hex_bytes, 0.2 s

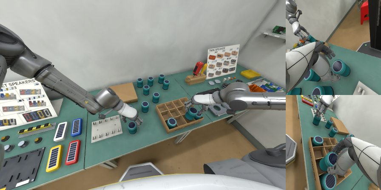R 313 510 326, 0 100 0, -89 0 45, 50, tips 13 17 134, 26 83 136, 7 83 135, -11 47 60. L -70 547 263, 0 100 0, -98 0 21, 67, tips 12 -9 134, 26 -93 136, 7 -92 136, -11 -43 71. Base. Camera 656, 0 74 67, 100 0 0

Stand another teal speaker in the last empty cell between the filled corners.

81480387F800800800AA38008008008008008008008008008008008007FD7F288680080080063E8037CF7FF80081B80080082F800800800800800800800
